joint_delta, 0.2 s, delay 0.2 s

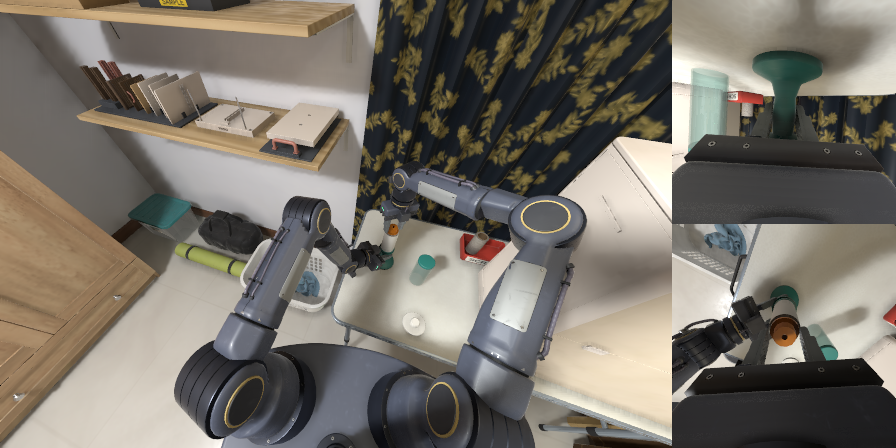R joints 12 57 40 74 -55 74 -163, 569 -127 229, -1 0 -100, 39 -92 0, 44. L joints -18 84 -7 85 -38 -42 0, 572 -130 62, 54 -71 -45, 80 60 1, 31. Torso joints 532. Base. Camera 50 9 842, 64 8 -77, 13 -99 0

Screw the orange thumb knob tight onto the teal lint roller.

R502502504499498501469456 L500503501496500504502469 B500500500
